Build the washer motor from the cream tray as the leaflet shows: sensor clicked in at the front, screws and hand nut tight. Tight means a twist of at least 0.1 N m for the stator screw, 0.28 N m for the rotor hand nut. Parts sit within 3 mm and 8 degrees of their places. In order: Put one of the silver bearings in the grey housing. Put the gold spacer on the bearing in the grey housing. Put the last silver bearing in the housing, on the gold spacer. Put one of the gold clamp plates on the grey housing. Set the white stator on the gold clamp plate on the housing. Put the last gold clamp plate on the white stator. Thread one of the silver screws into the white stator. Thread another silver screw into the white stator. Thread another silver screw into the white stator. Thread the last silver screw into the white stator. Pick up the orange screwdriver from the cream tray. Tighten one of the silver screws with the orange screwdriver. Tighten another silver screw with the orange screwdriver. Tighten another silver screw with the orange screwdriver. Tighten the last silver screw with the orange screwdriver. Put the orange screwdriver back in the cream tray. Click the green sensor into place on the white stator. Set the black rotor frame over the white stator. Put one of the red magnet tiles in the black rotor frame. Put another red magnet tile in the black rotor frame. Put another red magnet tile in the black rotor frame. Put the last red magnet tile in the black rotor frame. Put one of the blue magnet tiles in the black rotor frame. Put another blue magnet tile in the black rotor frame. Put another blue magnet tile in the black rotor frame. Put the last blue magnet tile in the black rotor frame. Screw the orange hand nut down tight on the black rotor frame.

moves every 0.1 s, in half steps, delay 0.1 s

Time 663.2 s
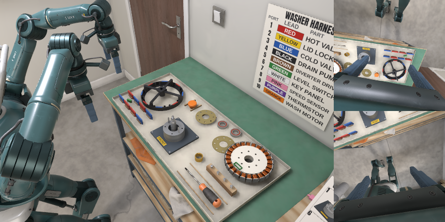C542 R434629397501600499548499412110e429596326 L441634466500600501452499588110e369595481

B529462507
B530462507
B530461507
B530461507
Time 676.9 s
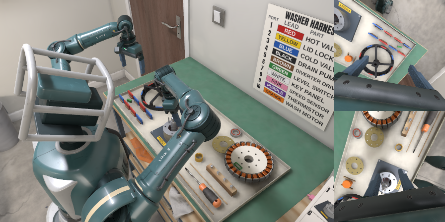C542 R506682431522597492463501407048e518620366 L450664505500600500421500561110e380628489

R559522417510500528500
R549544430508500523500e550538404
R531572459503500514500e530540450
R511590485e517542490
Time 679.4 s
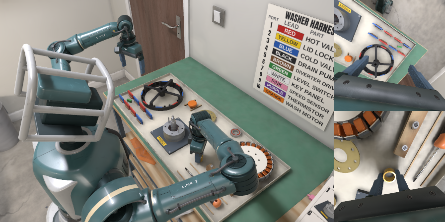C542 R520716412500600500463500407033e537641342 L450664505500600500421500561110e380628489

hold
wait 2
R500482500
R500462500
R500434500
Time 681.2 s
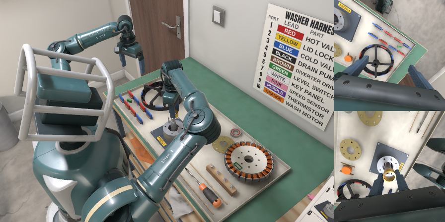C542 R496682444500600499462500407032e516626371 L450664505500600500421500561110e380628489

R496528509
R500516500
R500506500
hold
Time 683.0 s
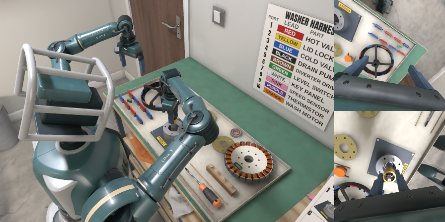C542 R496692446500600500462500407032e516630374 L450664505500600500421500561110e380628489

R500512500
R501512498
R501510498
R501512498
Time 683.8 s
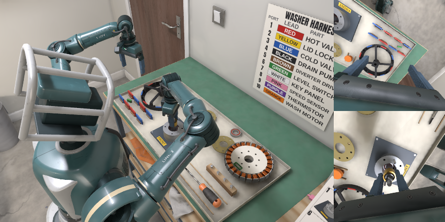C542 R495697446500600500462500407032e516633375 L450664505500600500421500561110e380628489

R501512498
R501512498
R501512498
R501512498
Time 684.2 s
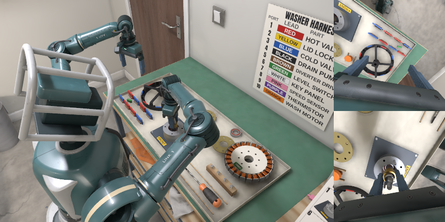C542 R495700446500600500462500407032e517634375 L450664505500600500421500561110e380628489

R501512498
R501510498
R501510498
R501512498
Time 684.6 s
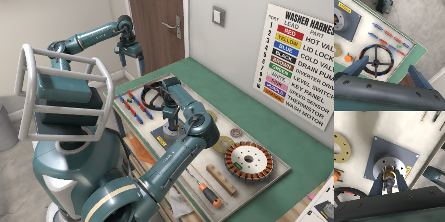C542 R495702446500600500462500407032e517635375 L450664505500600500421500561110e380628489

R501512498
R501510498
R501506498
hold
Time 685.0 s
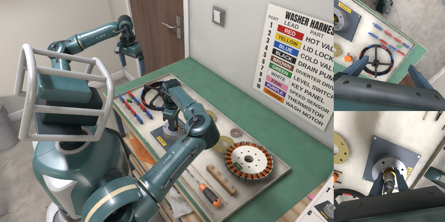C542 R495704446500600500462500407032e517636375 L450664505500600500421500561110e380628489

hold
R501500498500500500511
hold
hold
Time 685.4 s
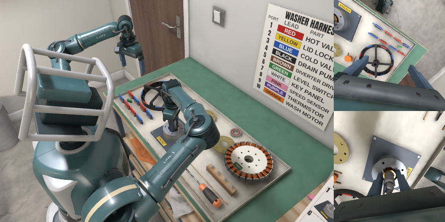C542 R495704446500600500462500407041e517636375 L450664505500600500421500561110e380628489

hold
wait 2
R500482500
R500460500
R502430501
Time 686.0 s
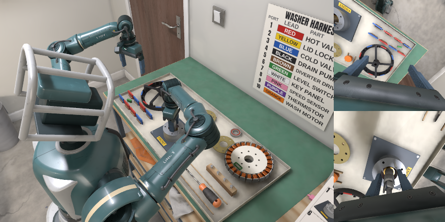C542 R496702446500600500462500407043e517636375 L450664505500600500421500561110e380628489

R511412500498498499516
R551424498498486495500
R592454498496476490500
R623478498497470486500
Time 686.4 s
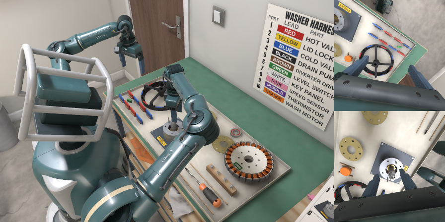C542 R502686446503600499468500405059e516629373 L450664505500600500421500561110e380628489

R630494496498466484500
R632500497498466484500
R632500497498466484500
R631500499499466482500
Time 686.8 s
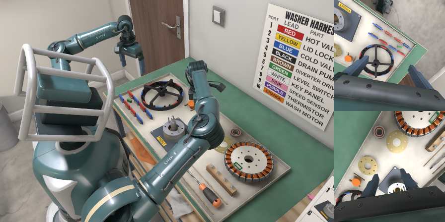C542 R530684445513599499492500400059e519631371 L450664505500600500421500561110e380628489

R631502499501466483500
R626512499503468484500
R613530500503470484500
R574564501503480488500
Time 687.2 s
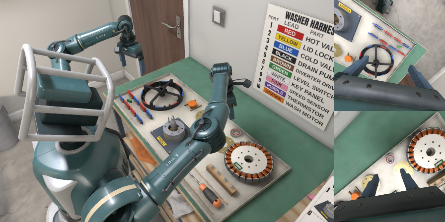C542 R557686445524597504516500401059e521635371 L450664505500600500421500561110e380628489

R532594503
R507596503
R501578503
R500552500
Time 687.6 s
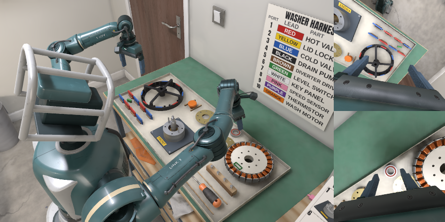C542 R564704445527596506522500402059e523645371 L450664505500600500421500561110e380628489

R498536499
R498518499
hold
hold
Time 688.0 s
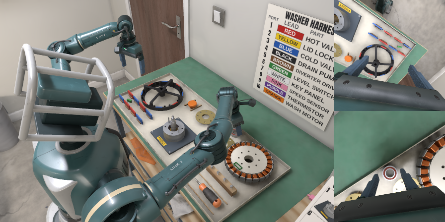C542 R564710445527596506522500402059e523649371 L450664505500600500421500561110e380628489

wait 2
R500514500
R498528499
R498532499
R499524497
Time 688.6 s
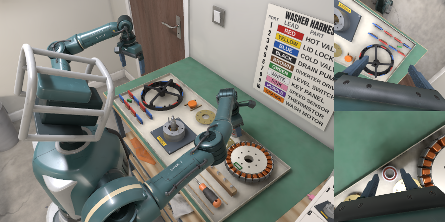C542 R564713445527596506522500402059e523650371 L450664505500600500421500561110e380628489

R500514500
hold
hold
R498500499500500500460
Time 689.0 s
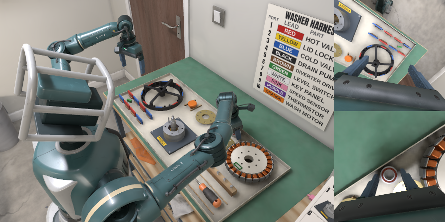C542 R564716444527596506522500402059e523652371 L450664505500600500421500561110e380628489

R500500500500500500460
R501500498500500500460
R500500500500500500460
R500500500500500500490
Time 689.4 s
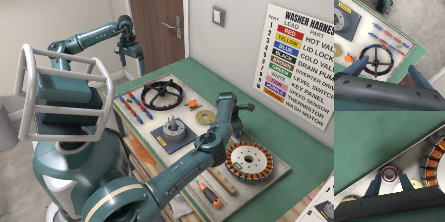C542 R563716444527596506522500402046e523652371 L450664505500600500421500561110e380628489

R500500500500500500490
R500500500500500500490
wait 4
R500480500
R500456500e499468502
R496424500
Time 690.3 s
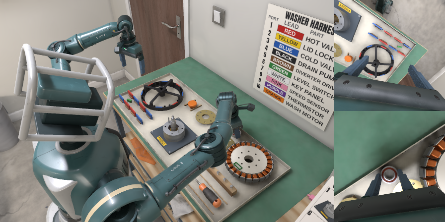C542 R563715444527596506522500402046e523651371 L450664505500600500421500561110e380628489

R487400501
R467388501499504502500
R443392502497506501500
R414412503498510499500
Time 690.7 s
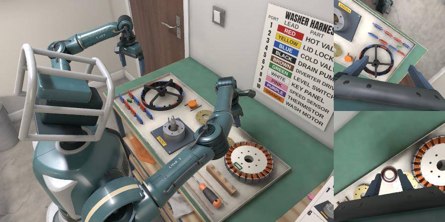C542 R560696444527596506521500402046e523639370 L450664505500600500421500561110e380628489

R391434501500512500500
R377462502499514502500
R370484504499514502500
R366498504499514502500
